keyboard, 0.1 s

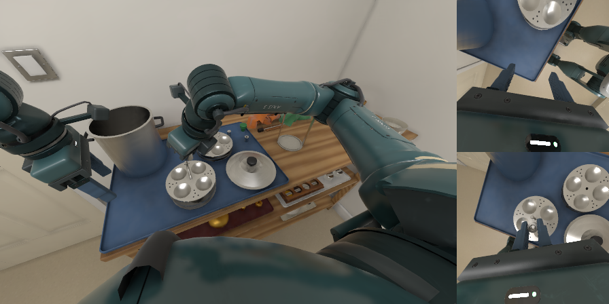R -104 282 281, -38 88 28, 59 -1 81, 18. L -269 283 190, 12 99 8, 58 -1 -81, 70. Base. Camera 480, 0 70 71, 100 0 0

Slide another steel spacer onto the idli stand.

R> a3 w2 x18
